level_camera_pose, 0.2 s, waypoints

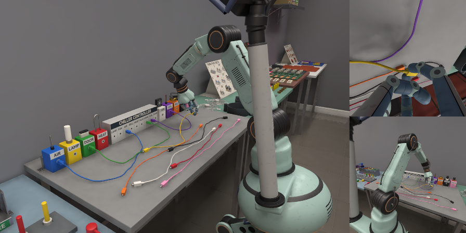R 102 463 1330, 39 90 20, 81 -43 40, 19, tips 0 28 101, 12 3 144, -12 3 144. Base. Camera 1354, 0 34 94, 100 -1 0
R525616582539590520581457540019t500500500i500500500m500500500 B500500500

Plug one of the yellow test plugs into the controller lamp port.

R520612576535590526573456552017t500500501i478499488m522498488
